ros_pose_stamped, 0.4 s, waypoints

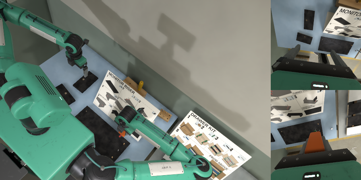R 349 -164 284, 0 -1 -100, -4 -100 1, 42. L 419 247 379, 0 0 -100, -1 -100 0, 110. Base. Camera 12 -323 1378, 45 21 -86, 63 -77 14
right_pose: {position: {x: 0.3494, y: -0.1639, z: 0.2842}, orientation: {x: 1.000, y: -0.020, z: 0.003, w: 0.006}}
right_gripper: {position: 0.0419}
left_pose: {position: {x: 0.4189, y: 0.2472, z: 0.3794}, orientation: {x: 1.000, y: -0.004, z: 0.001, w: 0.001}}
left_gripper: {position: 0.1100}
base: {forward: 0.0000, left: 0.0000, turn_left: 0.000}

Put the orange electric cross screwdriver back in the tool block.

right_pose: {position: {x: 0.4251, y: -0.1168, z: 0.4039}, orientation: {x: 1.000, y: -0.020, z: 0.003, w: 0.006}}
right_gripper: {position: 0.0318}
left_pose: {position: {x: 0.4190, y: 0.2472, z: 0.3790}, orientation: {x: 1.000, y: -0.004, z: 0.000, w: 0.001}}
base: {forward: 0.0000, left: -0.0002, turn_left: 0.000}
